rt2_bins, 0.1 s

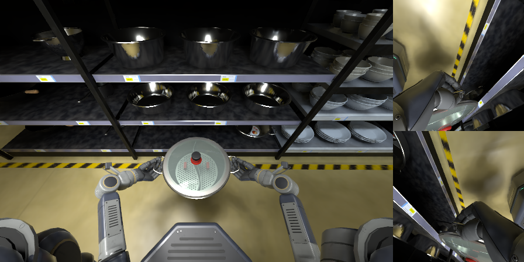R 473 -190 470, 77 64 4, 4 2 -100, 0, tips 17 48 122, 21 58 125, 5 43 122, -12 48 122, -27 50 109. L 473 188 469, 76 -64 6, -5 3 100, 0, tips 17 -50 121, 21 -61 125, 5 -44 123, -12 -50 121, -28 -51 109. Base. Head 0 47. Camera 112 0 1062, 68 0 -73, 0 -100 0

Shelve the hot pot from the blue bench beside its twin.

0 128 128 121 129 128 128 255 128 128 128 128 128 128 128 128 128 128 128 128 128 128 128 128 128 121 128 129 128 255 128 128 128 128 128 128 128 128 128 128 128 128 128 128 128 128 128 128 128 128
